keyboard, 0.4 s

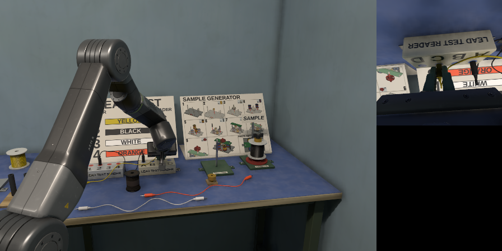R -115 474 1130, -12 66 74, -99 0 -16, 11. Base. Camera 535, 0 29 96, 100 0 0

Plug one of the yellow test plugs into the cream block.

> r1 z15
